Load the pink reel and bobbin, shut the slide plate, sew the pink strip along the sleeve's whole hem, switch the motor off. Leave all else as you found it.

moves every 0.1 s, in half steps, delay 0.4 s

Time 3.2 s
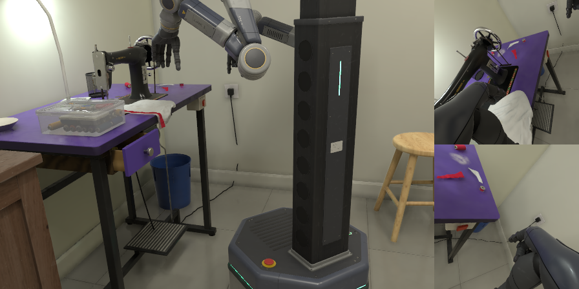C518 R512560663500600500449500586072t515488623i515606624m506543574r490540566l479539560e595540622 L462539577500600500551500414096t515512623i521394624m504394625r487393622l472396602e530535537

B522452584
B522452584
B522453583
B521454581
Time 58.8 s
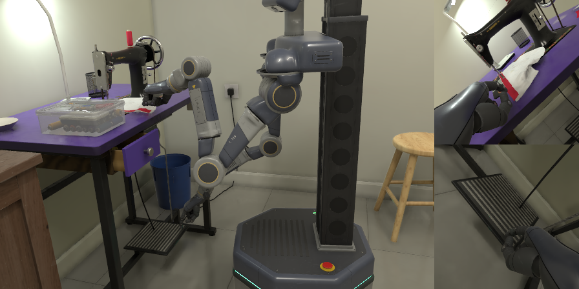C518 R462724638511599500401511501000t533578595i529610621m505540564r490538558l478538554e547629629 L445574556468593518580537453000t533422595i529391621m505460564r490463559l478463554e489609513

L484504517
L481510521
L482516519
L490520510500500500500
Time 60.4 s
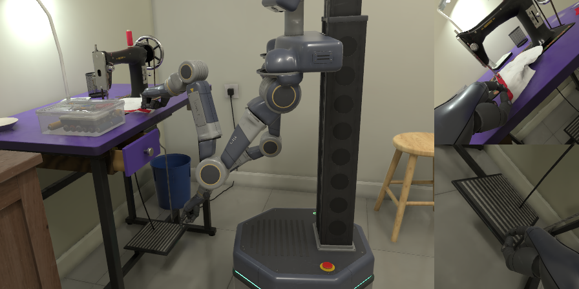C518 R462724638511599500401511501000t533578595i529610621m505540564r490538558l478538554e547629629 L445577559469593518579536451000t533422595i529391621m505460564r490463559l478463554e492611513

L507502506
L507502506500498500500
hold
Li501501501
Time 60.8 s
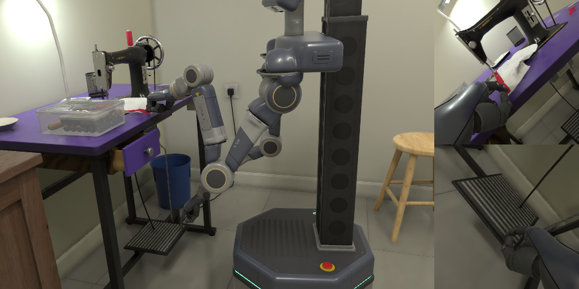C518 R462724638511599500401511501000t533578595i529610621m505540564r490538558l478538554e547629629 L447580558469593519579536451000t533422595i529390621m505460564r490463559l478463554e495614513

hold
hold
Li500502501
R500500500 Li500503501
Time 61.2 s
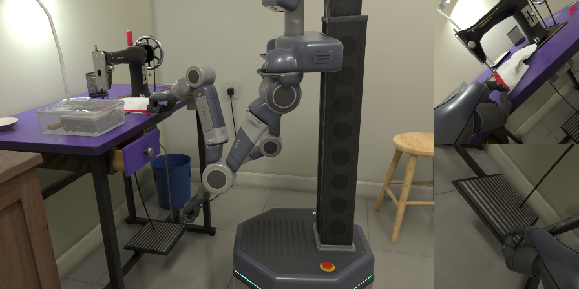C518 R462724638511599500401511501000t533578595i529610621m505540564r490538558l478538554e547629629 L448580559468593519580537452000t533422595i529389621m505460564r490463559l478463554e496614514

R502508500
R502518500 L502500500
R500530500
R502546498i499501500 Li500503501
R502546498i499501500
R506540501 Li499503501
R508532502 L498502502
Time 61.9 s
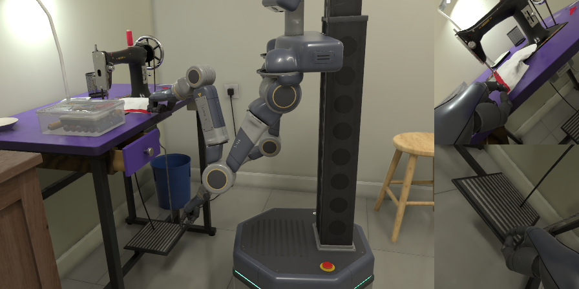C518 R462726638510600500401510501000t533578595i529609621m505540564r490538558l478538554e545629630 L448580559468593519580537452000t533422595i529389621m505460564r490463559l478463554e496614514

R508526502i500506498 L496502501
Ri500507498 L493502503
L491502504
Ri500509497 L489500504
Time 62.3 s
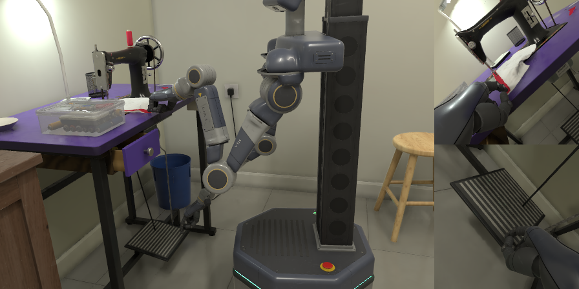C518 R461732638507600500400507501000t533578595i529605623m505540564r490538558l478538554e541628632 L449580559468593519580537452000t533422595i529390621m505460564r490463559l478463554e496614514

Ri500510497 L489500504
Ri501511496 L489502506
Ri501511496 L489502506
Ri501512496 L489502504
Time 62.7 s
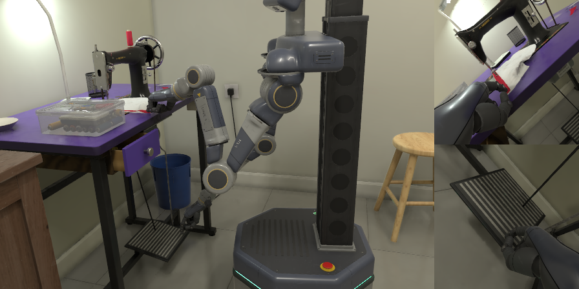C518 R461732637506600500400506501000t533578595i528604623m505540564r490538558l478538554e541628632 L447580559468593519580537452000t533422595i529390621m505460564r490463559l478463554e495614514

Ri502514495 L489502504i500502501
L489502506
Ri502512495 L489502506
Ri501510495 L489502504
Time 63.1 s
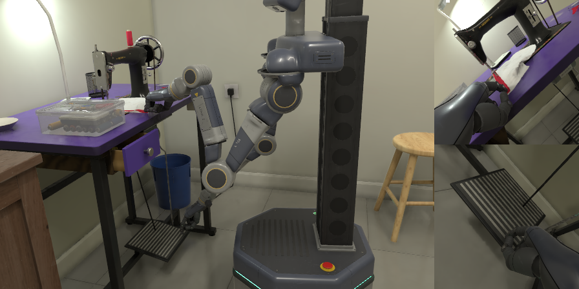C518 R461732637506600500400506501000t533578595i528605623m505540564r490538558l478538554e541628632 L445580560468593519580537452000t533422595i528390621m505460564r490463559l478463554e495614514

L489502504
L491502504
L491502506
Ri500497501 L489502506i500503501
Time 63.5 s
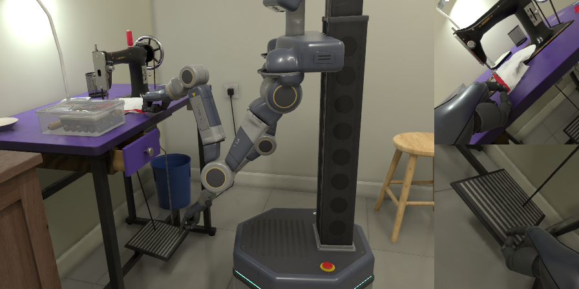C518 R461732637505600499400505501000t533578595i530617619m505540564r490538558l478538554e542628632 L443580560468593519580537452000t533422595i529390621m505460564r490463559l478463554e494613514

Ri499495503 L489502504
Ri499493504 L489502504
Ri499491505 L489502506
Ri499490505 L489502506
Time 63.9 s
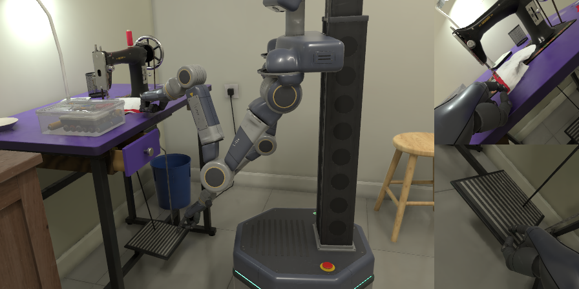C518 R461732637505600500400505501000t533578595i530624615m505540564r490538558l478538554e542628632 L441580561468593519580537453000t533422595i529390621m505460564r490463559l478463554e494613514

R509524506i498489505 L491502504
Ri498487506 L491502504
Ri497486506 L489502504
Ri497484507 L489502504
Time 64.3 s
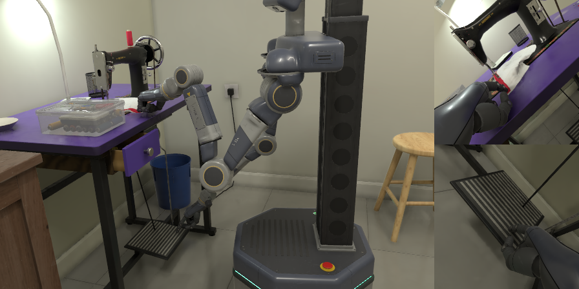C518 R460731637504600500400504501000t533578595i531623615m505540564r490538558l478538554e542628632 L438580562468593519580537452000t533422595i529391621m505460564r490463559l478463554e493612515

Ri496483507 L489502506
Ri496482508 L489502506i499502501
Ri496480508 L491500504
Ri495479508 L491500504
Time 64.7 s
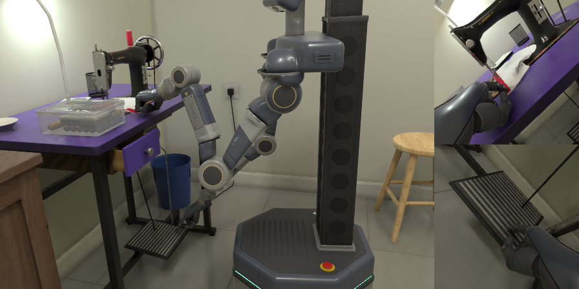C518 R460731637504600500400504501000t533578595i531621616m505540564r490538558l478538554e541628632 L436580562468593519580537452000t533422595i529391621m505460564r490463559l478463554e492612515

L491500504
R518526504i495478508 L491500504i500501500
R520520504i495477508 L491500504
R520504502i494476508 L491500504
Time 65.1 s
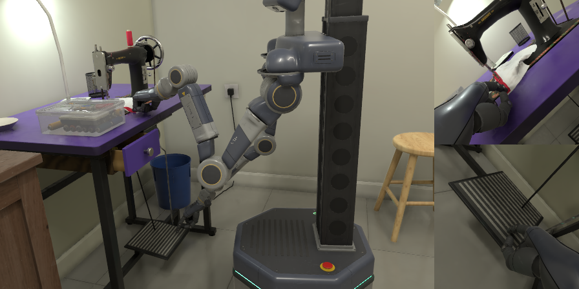C518 R459731637504600500400504501000t533578595i531619617m505540564r490538558l478538554e541628632 L434580563468593519580537452000t533422595i529391622m505460564r490463559l478463554e491611515

R520488502i494476507 L493502503
R518478504i495474507 L496502501i500499500
R512472502i497481504 L498502502
R508482502i499486502
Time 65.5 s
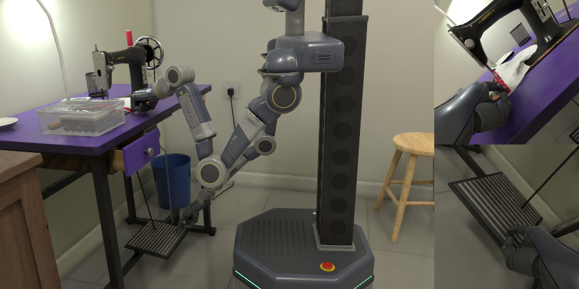C518 R459730637504600500400504501000t533578595i530616619m505540564r490538558l478538554e543629631 L432579564468593519580537452000t533422595i529392622m505460564r490463559l478463554e491610515

Li499502501
Ri503512498 L502500500i499503501
R500498500i503516497
Ri503515497 Li500503501
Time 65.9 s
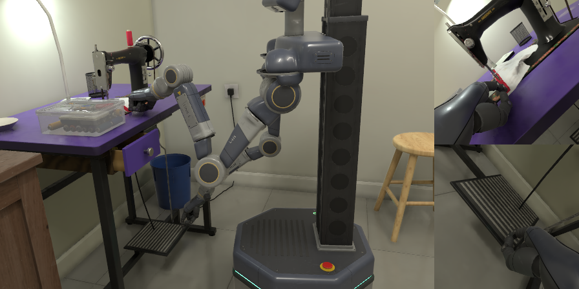C518 R462724638509600500400509501000t533578595i525591626m505540564r490538558l478538554e548629629 L431579564468593519580537452000t533422595i529389621m505460564r490463559l478463554e490610516

Ri502512497 Li500503501
hold
Li500504501
hold
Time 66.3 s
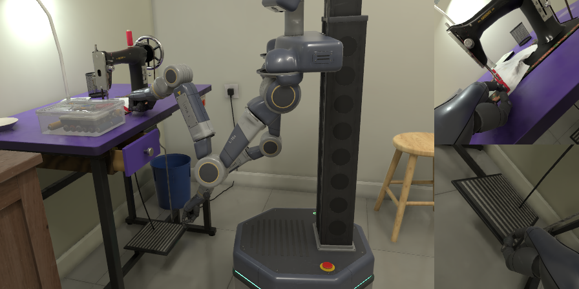C518 R462724638511599500401511501000t533578595i527600624m505540564r490538558l478538554e547629629 L431579564468593519580537452000t533422595i528389621m505460564r490463559l478463554e490610516

hold
Li500503502
hold
R502502500
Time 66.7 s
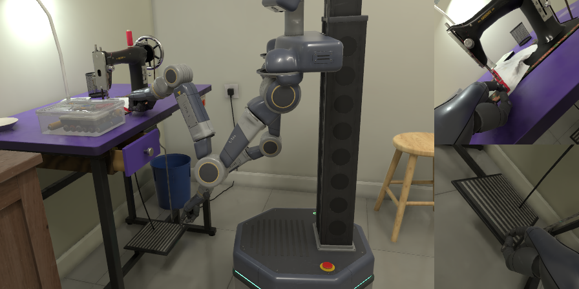C518 R462724638511599500401511501000t533578595i529609622m505540564r490538558l478538554e547629629 L431579564468593519580537452000t533422595i529390621m505460564r490463559l478463554e490610516

R502510500 Li500504501
R500522500
R498536498i500501499
R502546498
R504544499
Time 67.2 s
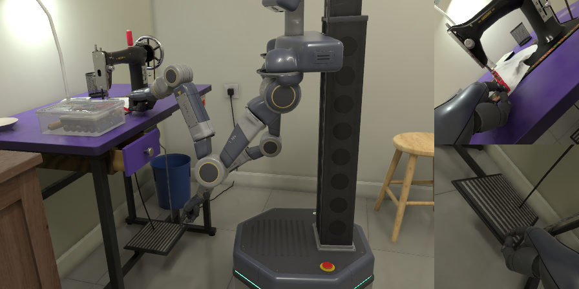C518 R462724638511599500401511501000t533578595i529610622m505540564r490538558l478538554e547629629 L431579564468593519580537453000t533422595i529390622m505460564r490463559l478463554e490610516

R508540500i500504499
R508532502i500504499
hold
Ri501506498 L498502502i500503501
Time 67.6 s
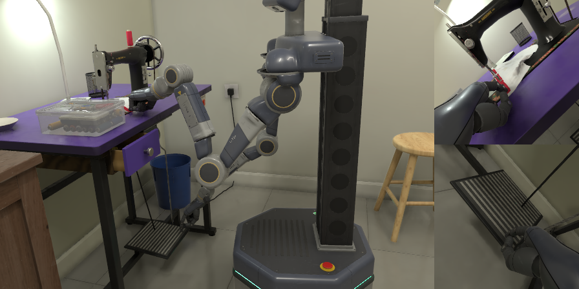C518 R461730638508600500400508501000t533578595i529606622m505540564r490538558l478538554e542628631 L431579564468593519580537453000t533422595i529391621m505460564r490463559l478463554e490610516

Ri501507498
Ri501508498 L495502503
Ri501508497 L491502504
Ri501510497 L491502504
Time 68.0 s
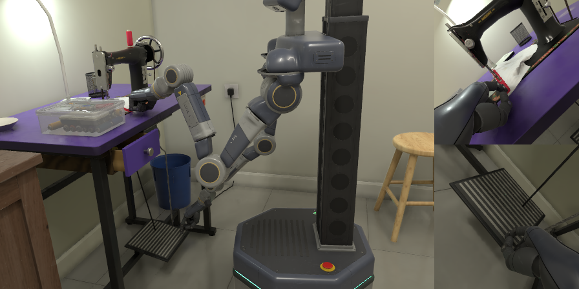C518 R461732638506600500400506501000t533578595i528605623m505540564r490538558l478538554e541628632 L431579564468593519580537453000t533422595i529390621m505460564r490463559l478463554e490610516

Ri501512496 L491502504
Ri502513496 L491502504
L491502504i499502501
Ri502511495 L491502504
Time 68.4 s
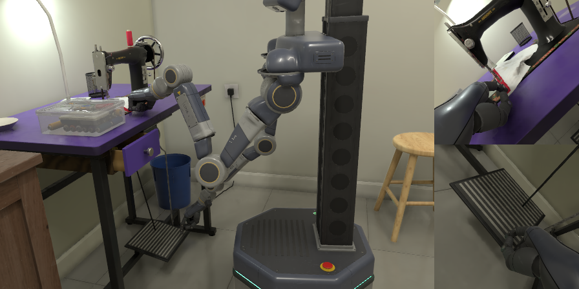C518 R461732637506600500400506501000t533578595i528605622m505540564r490538558l478538554e541628632 L430579565468593519580537453000t533422595i529391621m505460564r490463559l478463554e490610516

Ri501509495 L491502504
Ri501507496 L491502504
L491502504
R507520504 L491502502
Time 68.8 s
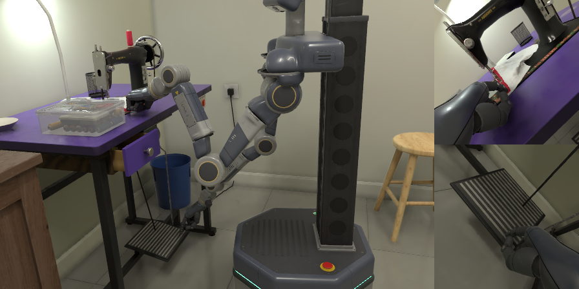C518 R461732637505600500400505501000t533578595i529613621m505540564r490538558l478538554e542628632 L429579565468593519580537452000t533422595i529390621m505460564r490463559l478463554e489609516

R507512504i499497502 L493502503
R507494504i499495503 L495502503
R507478504i499493504
R507468504i499491505
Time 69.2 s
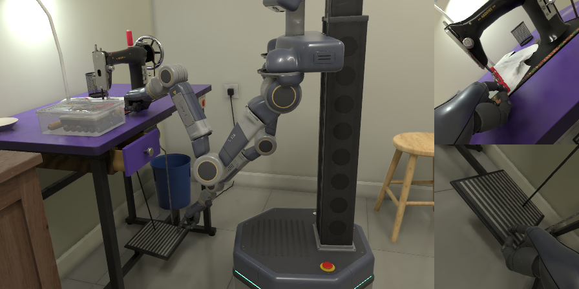C518 R461732637505600500400505501000t533578595i531624615m505540564r490538558l478538554e542628632 L427579566468593519580537452000t533422595i529390621m505460564r490463559l478463554e489609516

R505468503i499489506 L500500500
R503482503i499487505
Ri499493503 Li500503501
Ri500497501
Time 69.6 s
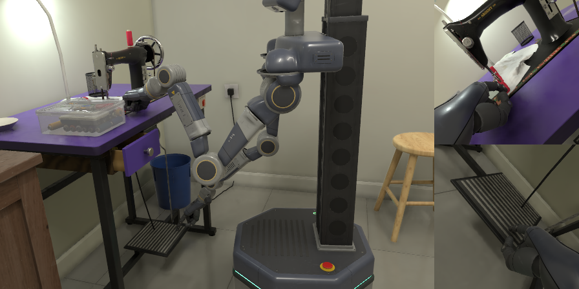C518 R461727637507600499400507501000t533578595i530623615m505540564r490538558l478538554e546629629 L426579566468593519580537453000t533422595i528390621m505460564r490463559l478463554e489608516

R500498500i500501500
hold
Li501503501
hold
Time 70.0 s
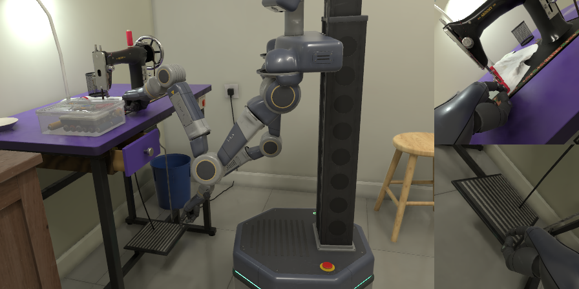C518 R462724638511599500401511501000t533578595i529609622m505540564r490538558l478538554e547629629 L426579566468593519580537453000t533422595i528390621m505460564r490463559l478463554e488608516

hold
hold
hold
L504502499498498500500
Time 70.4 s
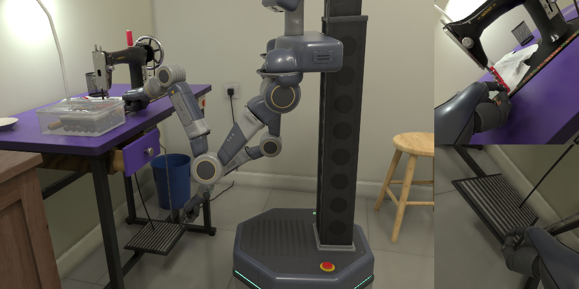C518 R462724638511599500401511501000t533578595i529610622m505540564r490538558l478538554e547629629 L426579566468593519580537453000t533422595i529390621m505460564r490463559l478463554e488608516

L507502497498496500500
L509502498500494500500
L511500496500492498500
L509500498i499504501
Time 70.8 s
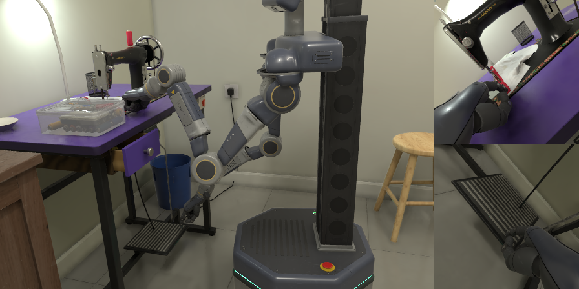C518 R462724638511599500401511501000t533578595i529610622m505540564r490538558l478538554e547629629 L426579566468593519580537453000t533422595i529390621m505460564r490463559l478463554e489608516

L506500499498498500500
hold
Li499505502
hold
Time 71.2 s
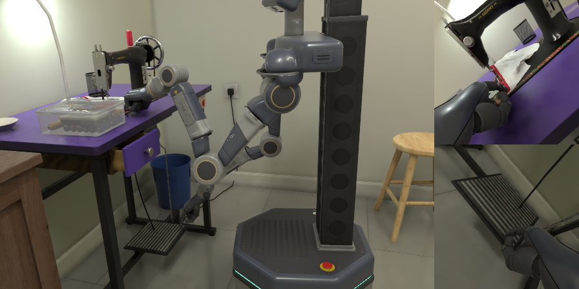C518 R462724638511599500401511501000t533578595i529610622m505540564r490538558l478538554e547629629 L427579566468593517582537457000t533422595i530389621m505460564r490463559l478463554e489609517

hold
R500508500
R500518500
R500532498
R504546499
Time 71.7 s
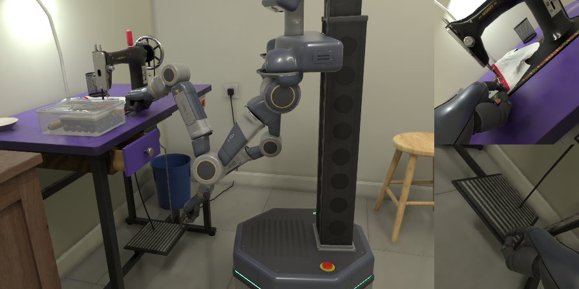C518 R462724638511599500401511501000t533578595i529610622m505540564r490538558l478538554e547629629 L428579566468593517582536457000t533422595i529390621m505460564r490463559l478463554e489609517

R504546501
R504542501
R506534501i499504498
hold
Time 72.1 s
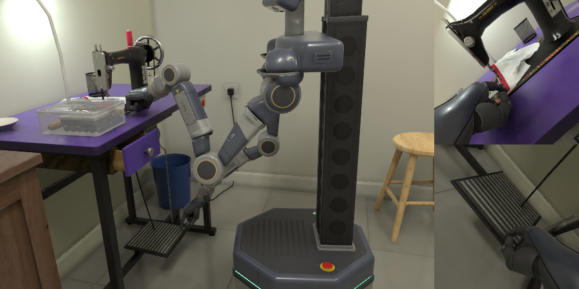C518 R461729638509600500400509501000t533578595i529607622m505540564r490538558l478538554e543629631 L428579566467593517582537457000t533422595i528390621m505460564r490463559l478463554e489609517

Ri500507498 L498502502i500504501
Ri500506498 L496502501
L495502503i500503501
Ri500508497 L495502503
